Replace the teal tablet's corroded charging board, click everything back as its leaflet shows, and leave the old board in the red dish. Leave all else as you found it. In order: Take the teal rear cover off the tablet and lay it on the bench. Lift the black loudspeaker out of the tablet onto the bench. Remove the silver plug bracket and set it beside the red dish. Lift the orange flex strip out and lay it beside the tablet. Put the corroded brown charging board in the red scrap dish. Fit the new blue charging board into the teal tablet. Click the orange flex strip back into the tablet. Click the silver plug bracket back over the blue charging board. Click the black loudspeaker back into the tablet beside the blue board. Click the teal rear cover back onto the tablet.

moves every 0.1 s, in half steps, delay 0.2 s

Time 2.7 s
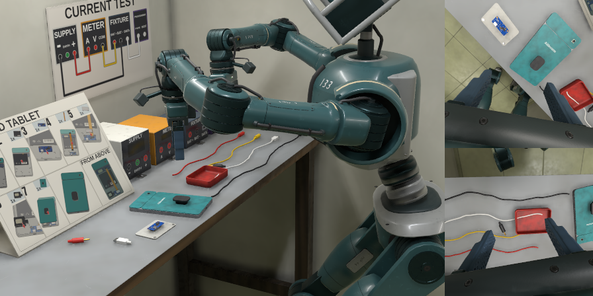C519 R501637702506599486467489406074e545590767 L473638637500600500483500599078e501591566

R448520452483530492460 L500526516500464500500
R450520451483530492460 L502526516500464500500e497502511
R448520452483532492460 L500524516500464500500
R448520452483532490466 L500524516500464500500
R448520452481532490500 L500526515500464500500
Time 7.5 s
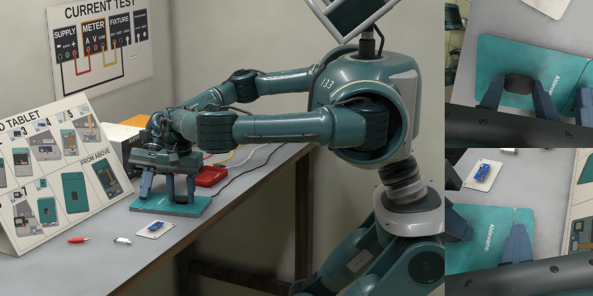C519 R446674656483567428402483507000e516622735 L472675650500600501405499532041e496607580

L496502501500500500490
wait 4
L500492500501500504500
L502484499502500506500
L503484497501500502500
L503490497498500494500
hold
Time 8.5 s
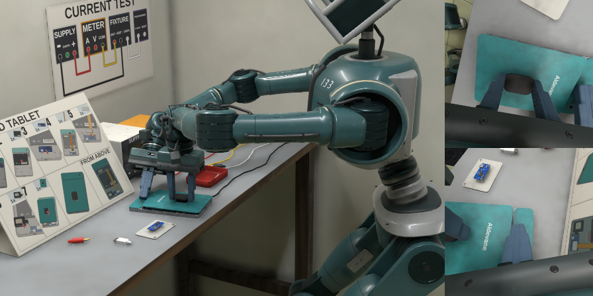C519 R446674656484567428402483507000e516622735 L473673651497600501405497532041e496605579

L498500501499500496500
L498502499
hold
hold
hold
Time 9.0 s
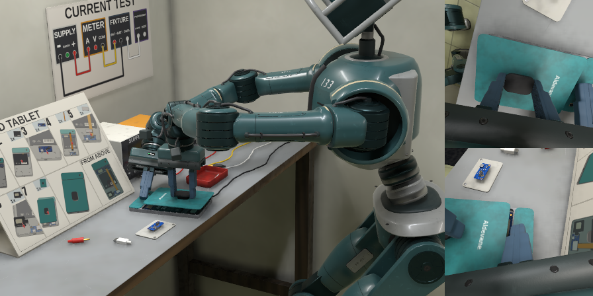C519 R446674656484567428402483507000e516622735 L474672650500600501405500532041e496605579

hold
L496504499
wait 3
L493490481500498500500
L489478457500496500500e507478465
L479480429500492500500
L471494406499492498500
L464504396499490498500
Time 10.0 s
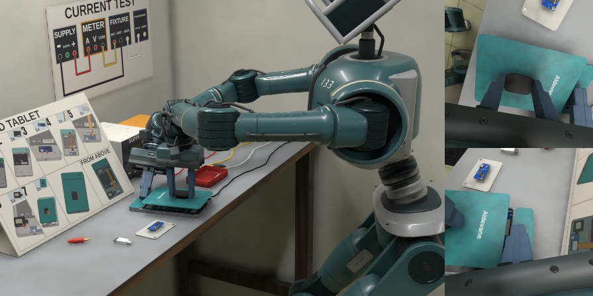C519 R446674656484567428402483507000e516622735 L473669646500600501405499530041e497603575

L460504395499490498500
L453504399500490500500e524502442
L446504403500490500500e523500453
L440504404500490500500e516502467
L433502408499490498500e513502478
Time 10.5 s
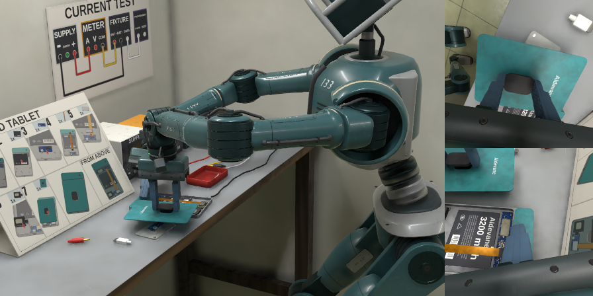C519 R446674656484567428402483507000e516622735 L463668620500600501402500522041e503603556

L428502413500490500500
L423502419498490501500
L418504424498490501500
L413504430498490501500
L418514441500492500500
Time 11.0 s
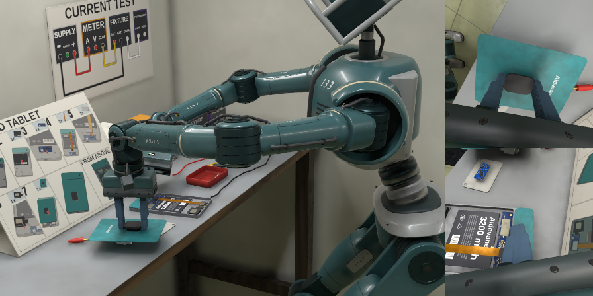C519 R446674656484567428402483507000e516622735 L446668596500600501401500513041e506604551

L430526452500494500500
L456538474498496501500
L481544492
L494538502
L496526501
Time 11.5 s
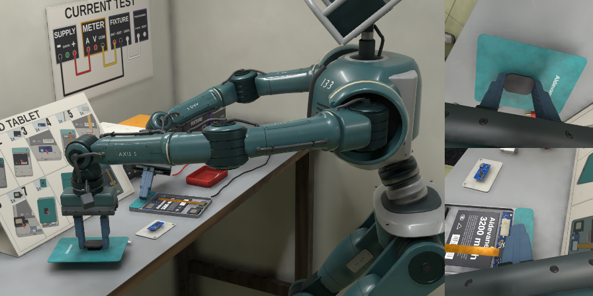C519 R446674656483567428402483507000e516622735 L428672582501600501400501506041e500610564

hold
hold
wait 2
L498506501
L498508501
hold
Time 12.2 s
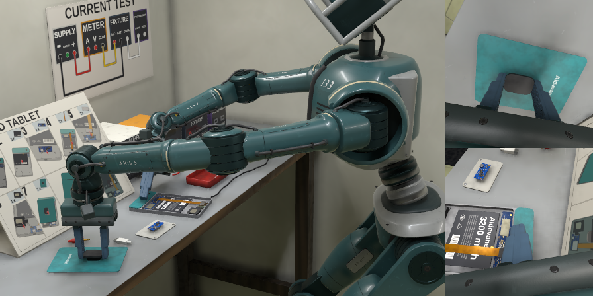C519 R446674656484567428402483507000e516622735 L427677582500600500400500506041e500612564

hold
L498508501499500498513
hold
hold
hold
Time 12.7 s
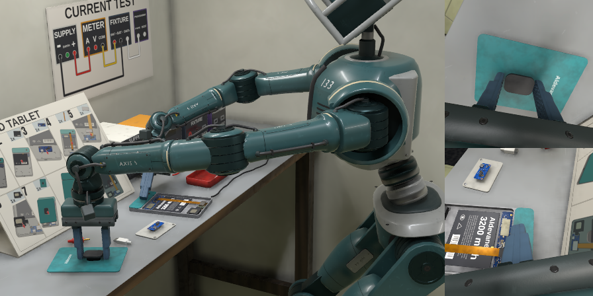C519 R446674656484567428402483507000e516622735 L428678582500600500400500506050e500612564

hold
hold
R508524508e498492499 L496476501
R511506512e497480505 L502450506500502500460
R520492505505492497500e497486505 L522448529500504500460e511460470
R529484492502482499500e501490504 L548468556499506498463
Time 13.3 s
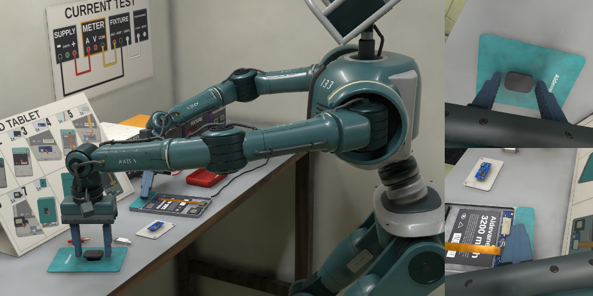C519 R447673656485568428401484506000e516621735 L427675582500600500400500506053e500612564

R539484484500474500500 L565484574499508498500
R544496480498470499500 L570496579502510499500
R532516481498478499500 L571502583502510499500
R516528490500490500500 L572502585502508499500
R505530497 L570502585500508500500
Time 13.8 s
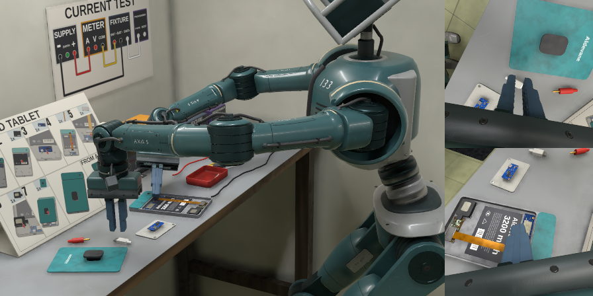C519 R454671654497568427402485490000e516619736 L440668596500600500401500512013e503604556

R501524498 L572502585499510498500e493492514
L570502585499510498500e491490521
L569502583502510499500e490494523
R501516502 L569502583502510499500e487494530
L569500583499510498500
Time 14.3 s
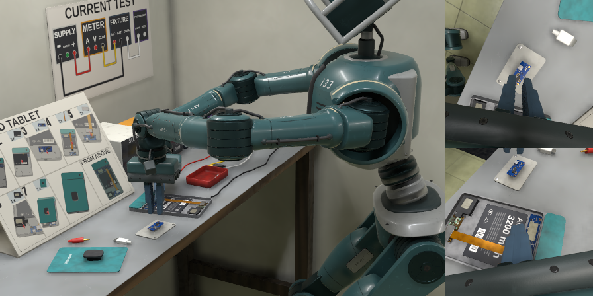C519 R456675652500568426402484486000e516622734 L461668620500600500402500521012e503602557

L567502584499510498500
L566504580502508499500
L555514566502506499500
L539522548500506500500
L521518525
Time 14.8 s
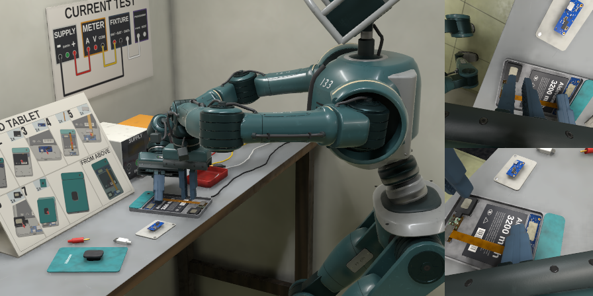C519 R456675652500567426402484486000e516622734 L479668641500600500404500529012e499601567

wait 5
L500500500
hold
hold
hold
L496516499
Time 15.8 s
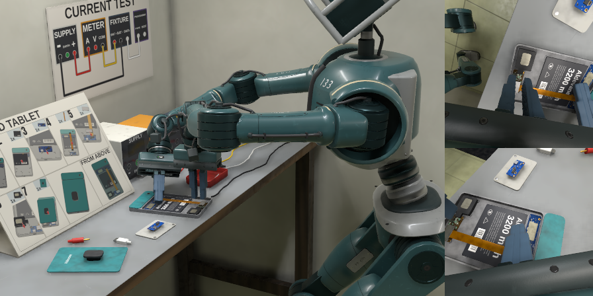C519 R456675652500567426402484486000e516622734 L484671646500600500405500531012e498603572

L496532499e499512502
L496536501e499512502
L499526502e499506504
L498514501
hold
hold
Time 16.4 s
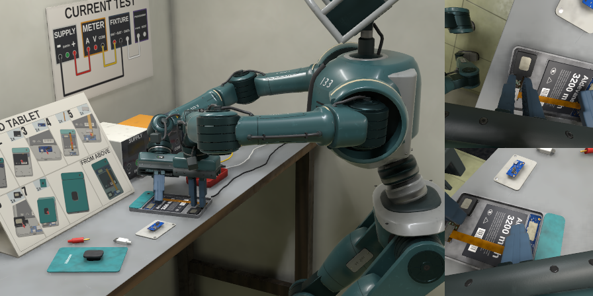C519 R456675652500567426402484486000e516622734 L483677646500600500405500531012e497605573

L500502500
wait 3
L498502501
hold
hold
L500502500499500498488
hold
hold
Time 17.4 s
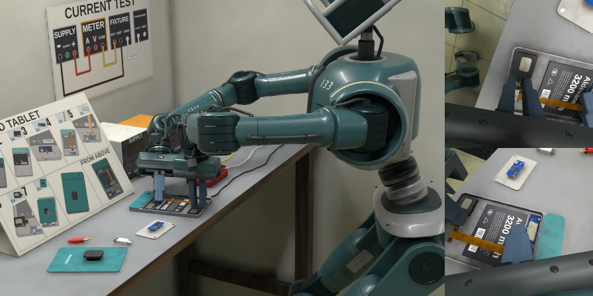C519 R456675652500567426402484486000e516623735 L483677646500600500405500531012e497605573

hold
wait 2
L498498501
L498492501
L498486501
L498486501
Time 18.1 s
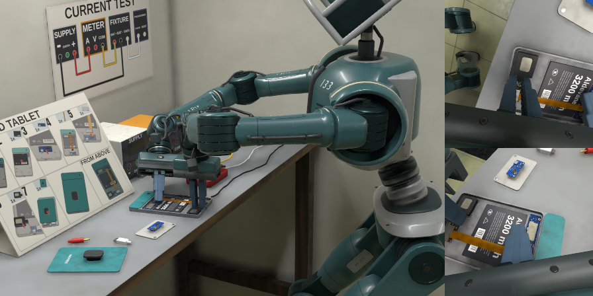C519 R456675652500567426402484486000e516623735 L483677646501600500405501531009e497605573

L498490501
hold
hold
hold
L493484498500504500500
L484468494500510500500
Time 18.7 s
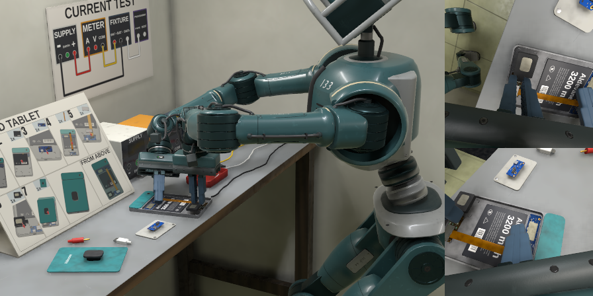C519 R456675652500567426402484486000e516623735 L483674646501600500405501531009e497604573

L465472486502520499500
L449490480500530500500
L438500477500536500500
L436502477500536500500
L438502477500536500500
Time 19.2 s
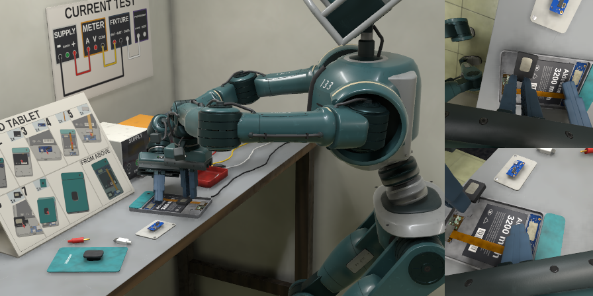C519 R456675652500567426402484486000e516623735 L477669643500600500410500544009e498603572

L438502475500536500500e499498504
L438502477500536500500e497500511
L438500477500536500500
L440502476500538500500
L440502476501536502500
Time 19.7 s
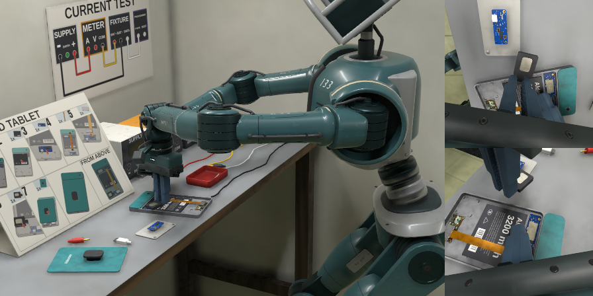C519 R456675652500567426402484486000e516622734 L460670637501600500429500571009e497604573

L447514481501530502500
L457526486500524500500
L476536494498514501500
L491534498
L500528500
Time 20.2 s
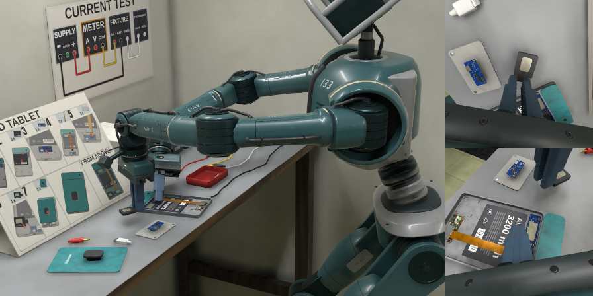C519 R456675652500567426402484486000e516622734 L446672632501600500453500588009e497608577

L499520498
hold
L498504501
hold
hold
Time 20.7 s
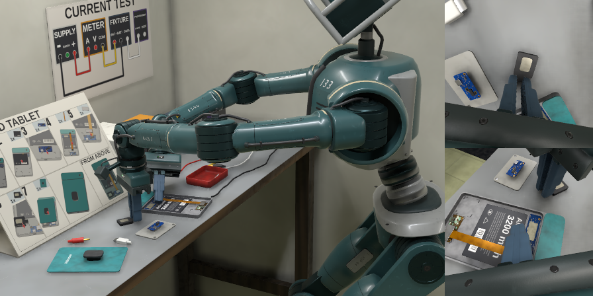C519 R456675652500567426402484486000e516622734 L445678632500600500455500589009e496611578

L500502500502500499510
L500502500502500499503
hold
hold
hold
hold
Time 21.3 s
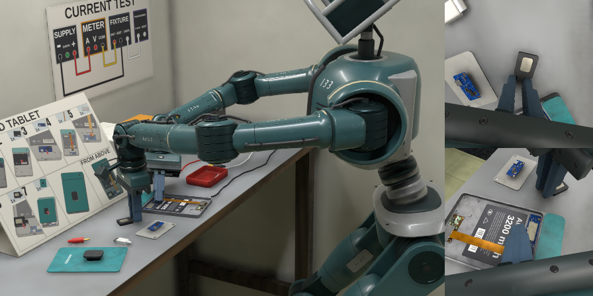C519 R456675652500567426402484486000e516622734 L445678632500600501454500589012e496611578

hold
L500472500
Re499502498 L504446499500502500518e502466491
L530446496500514500500
L559468495498526501500
L576486499500534500500
L580496506499538498500
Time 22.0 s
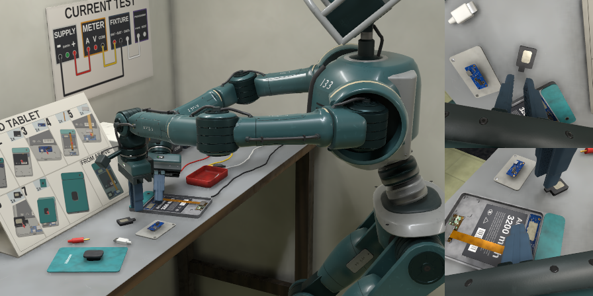C519 R456675652500567426402484486000e515622734 L448670632500600500458500591021e497606575

L576502515499540498500e508492475
L571502527499540498500e504490491
L565502537499540498500
L560502546499540498500
L554502558499540498500
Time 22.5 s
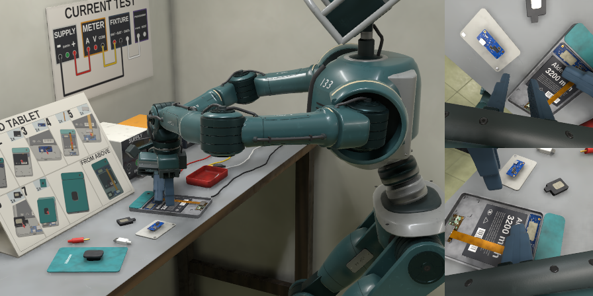C519 R456675652500567426402484486000e515622734 L468668634500600500491500600030e499603566

L548504566499538498500
L538512565500532500500
L526522553502526499500
L514518529
L504508509
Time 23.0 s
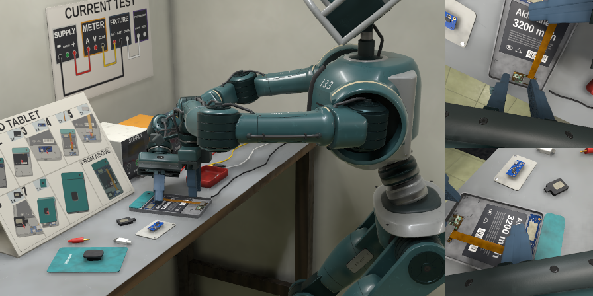C519 R456675652500567426402484486000e515622734 L482669649500600500525500597030e497604575

L500502500500500500500
hold
L498504501
L498516501
L498530499e499506504
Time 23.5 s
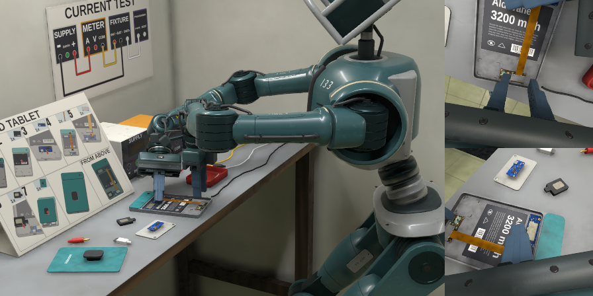C519 R456675652500567426402484486000e515622734 L484671652500600500531500595030e496605578

L498532499e499508504
L498524501
L498516501
hold
hold
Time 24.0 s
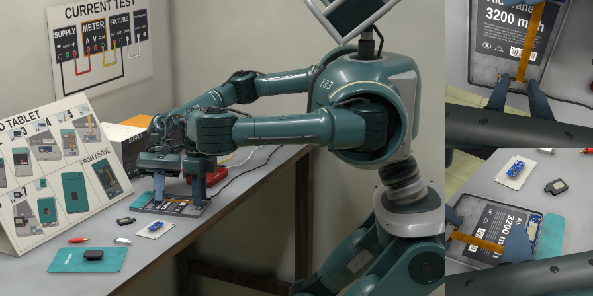C519 R456675652500567426402484486000e515622734 L484677652500600500531500595030e496607579

hold
hold
L500500500500500500470
hold
hold
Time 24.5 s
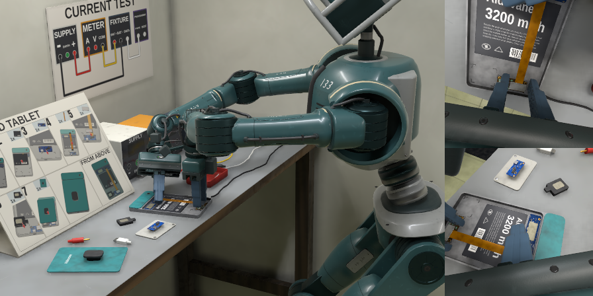C519 R456675652500567426402484486000e515622734 L484678652500600500531500595030e496608579

hold
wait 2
L498496501
L498492501
L498486501
L500486500
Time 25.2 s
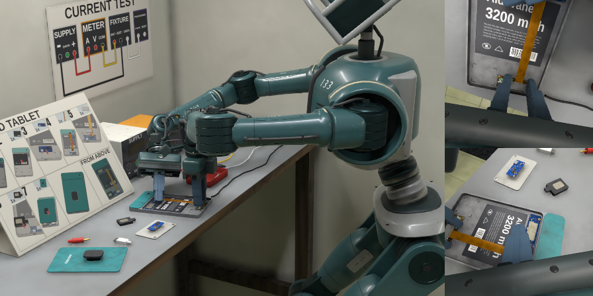C519 R456675652500567426402484486000e515622735 L484677652500600500531500595024e496608579

hold
L498498501
hold
hold
L503482505
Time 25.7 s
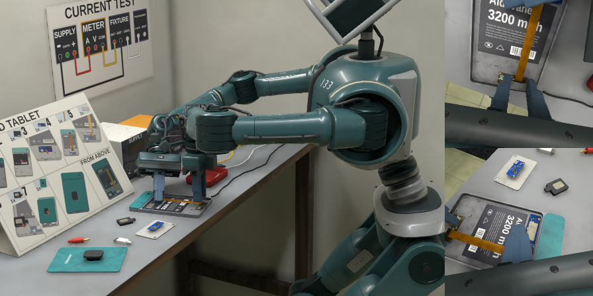C519 R456675652500567426402484486000e515622734 L484675653500600500531500595024e496606579

L512466515
L532472537
L551490559
L557500570
L557506570e499496568
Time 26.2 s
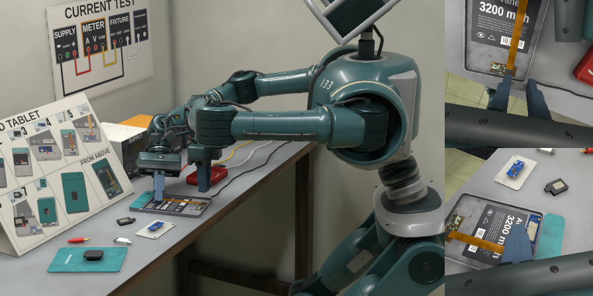C519 R456675652500567426402484486000e515622734 L489670658500600500531500595024e496604582

L542522551e501508549
L525540533e501522535
L510544514e501522518
L503534503
L500522500
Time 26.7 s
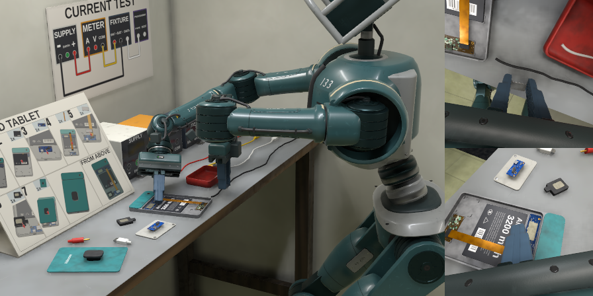C519 R456675652500567426402484486000e515622734 L500675671500600500531500595024e496606596

L498516501
L498508501
hold
hold
L498504501500500500510
L498504501500500500506
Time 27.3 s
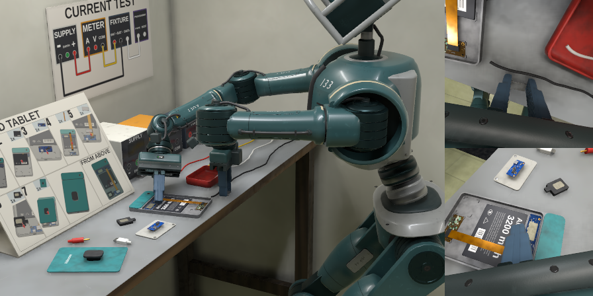C519 R456675652500567426402484486000e515622734 L500679671500600500531500595024e496609597

hold
hold
hold
hold
hold
hold
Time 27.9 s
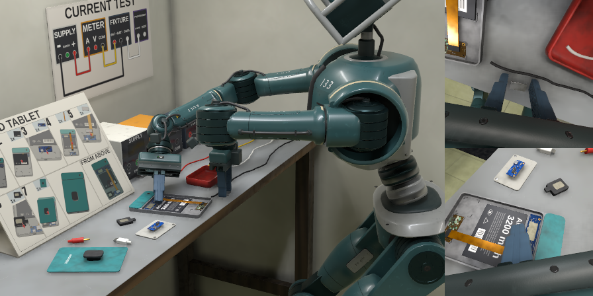C519 R456675652500567426402484486000e515622734 L500679671500600500531499595033e496609597

hold
L499476498
L495448495500500500488
L471442477
L447460454
L429480436
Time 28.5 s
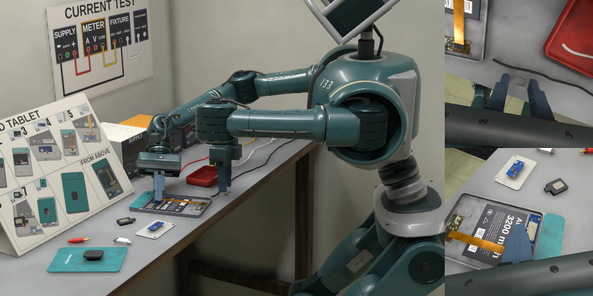C519 R456675652500567426402484486000e515622734 L500674671500600501531499595026e496606596

L424496431
L435512442
L452522459
L474518478e501500489
Le501494496
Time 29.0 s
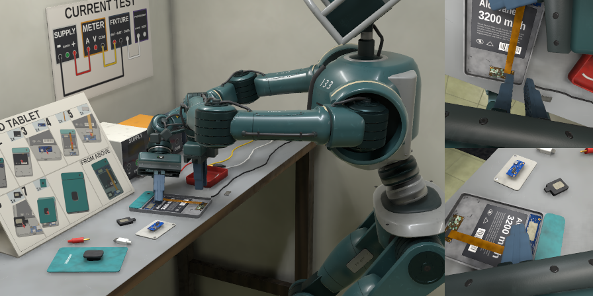C519 R456675652500567426402484486000e515622734 L483669656500600501531499595018e496605582

hold
hold
hold
hold
hold
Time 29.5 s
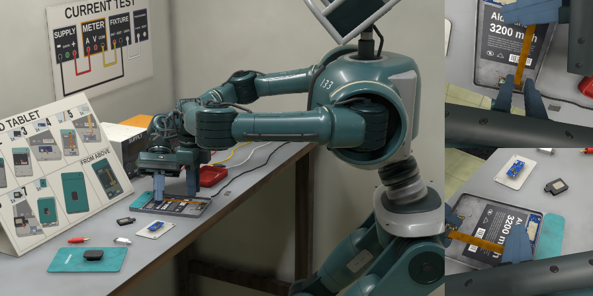C519 R456675652500567426402484486000e515622735 L480671654500600501531499595018e496605580

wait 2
L499518502
L499532502
L498534501499500498500
L498528499
hold
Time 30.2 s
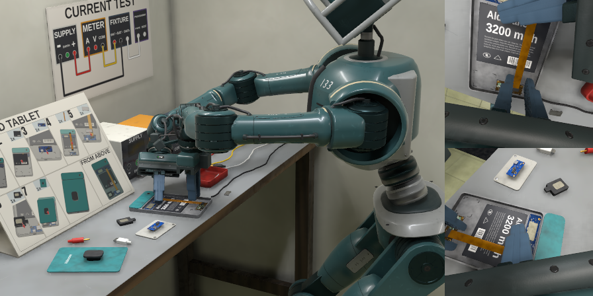C519 R456675652500567426402484486000e515622734 L480674654500600500531500595018e496607581

L500506500
hold
hold
L498502501500500500482
hold
hold
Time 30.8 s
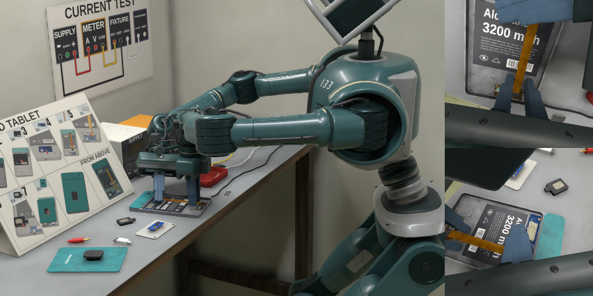C519 R456675652500567426402484486000e515622735 L480678654501600500531500595018e496609581

hold
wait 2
L498496501
L498492501
L498486501
L500486500
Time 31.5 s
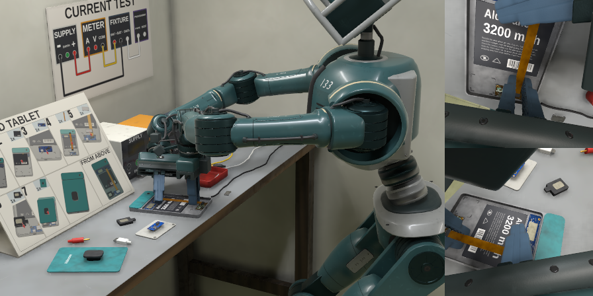C519 R456675652500567426402484486000e515622735 L480678654501600500531500595011e496609581

L499490498
hold
L498500501
hold
R503510503
R503476518
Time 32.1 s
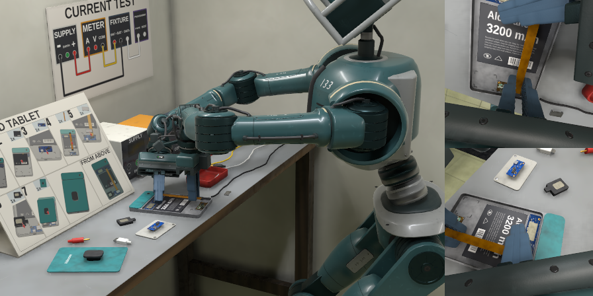C519 R456675652500567426402484486000e515622735 L480675654500600500531500595011e496607581

R503436534502500499540
R498406546500500500540
R493408551502500499540 L501496502
R478424566502500499540 L502480508
R467440579499500498540 L504464522
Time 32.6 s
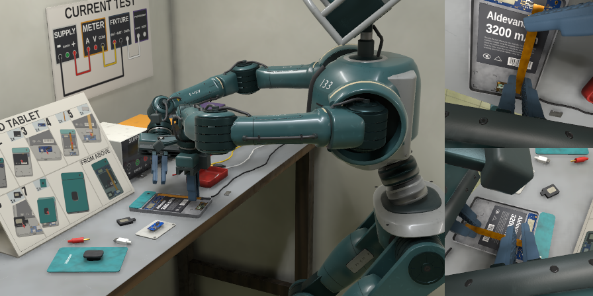C519 R457661659500568427402485485015e517616740 L480675654501600500531500595011e496607581

R461454589499502498532 L510472553
R459456589 L514494577e497498575
R457458590 L513520573e500510570
R460458583 L510536553e502520553
R476474550 L505542528e501520529
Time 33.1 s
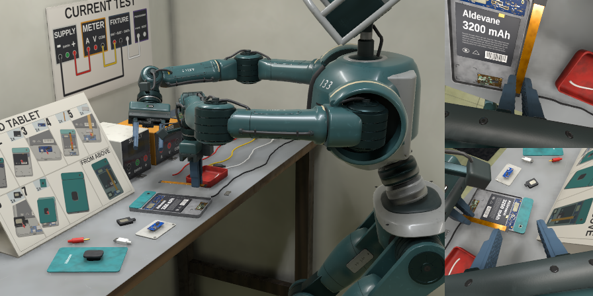C519 R448646681500568427402485486059e519610744 L482670666501600500531500595011e496605590

R491492515 L502536508
L500526500
L499518498
R500502500
hold
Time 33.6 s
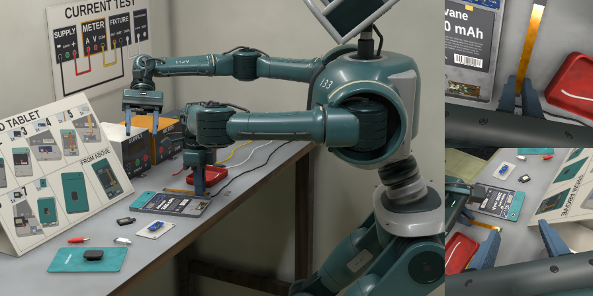C519 R444642690500568427402485486060e518607741 L484679671501600500531499595011e496610598

hold
hold
L500506500498500501510
L500506500498500501507
hold
hold
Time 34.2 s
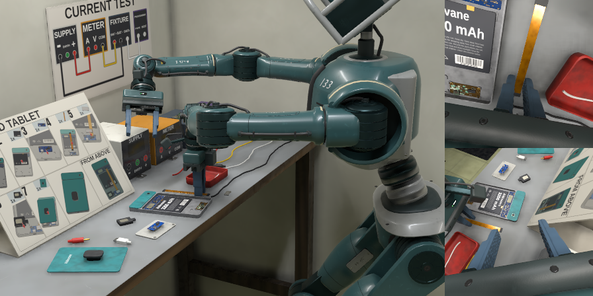C519 R444642690500568427402485486060e518607741 L483679671500600500531500595019e496610598

hold
hold
hold
hold
L501478502
L501452498502500499495
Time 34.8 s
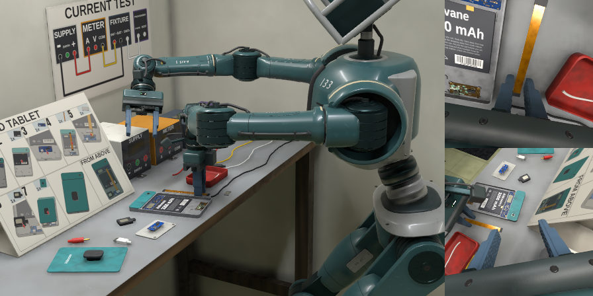C519 R444642690500568427402485486060e518607741 L484679671500600500531500595017e496610598

L500444469
L504456437500500500500
L504476412
L506494405e507486409
L505512418
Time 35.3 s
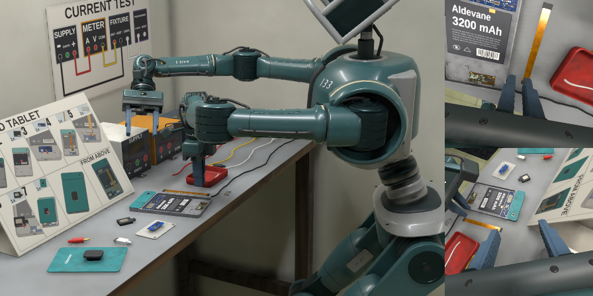C519 R444642690500568427402485486060e518607741 L484670665500600500531500595012e496605590

L504522443
L503518470
hold
hold
hold
